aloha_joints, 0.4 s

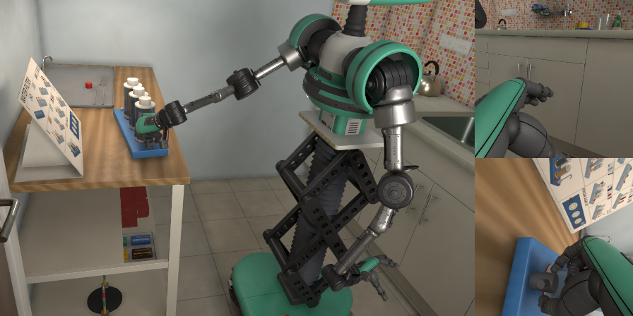R joints 53 10 -57 58 -7 -93 45, 593 -206 904, -20 -59 -78, 94 -35 3, 22, tips 15 21 124, 15 72 126, 7 43 66, -10 42 58, -22 40 53. L joints -9 29 -38 46 55 -104 -130, -112 350 651, -77 31 -55, 60 63 -48, 96, tips 15 12 123, 21 -106 124, 4 -106 125, -13 -107 122, -28 -104 102. Torso joints 350. Base. Camera 735 1065 1532, -31 -83 -47, -95 29 12
[-0.159, 0.498, -0.670, 0.809, 0.962, -1.818, -2.262, 1.00, 0.015, 0.012, 0.123, 0.021, -0.106, 0.124, 0.004, -0.106, 0.125, -0.013, -0.107, 0.122, -0.028, -0.104, 0.102, 0.921, 0.174, -0.995, 1.008, -0.124, -1.630, 0.787, 0.23, 0.015, 0.021, 0.124, 0.015, 0.072, 0.126, 0.007, 0.043, 0.066, -0.010, 0.042, 0.058, -0.022, 0.040, 0.053, 0.350, 0.000, 0.000, 0.000]

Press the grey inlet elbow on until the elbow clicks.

[-0.159, 0.498, -0.670, 0.810, 0.962, -1.818, -2.262, 1.00, 0.015, 0.012, 0.123, 0.021, -0.106, 0.124, 0.004, -0.106, 0.125, -0.013, -0.107, 0.122, -0.028, -0.104, 0.102, 0.926, 0.181, -0.989, 1.027, -0.120, -1.644, 0.775, 0.23, 0.015, 0.020, 0.124, 0.015, 0.072, 0.126, 0.007, 0.044, 0.074, -0.010, 0.041, 0.064, -0.021, 0.040, 0.059, 0.350, 0.000, 0.000, 0.000]
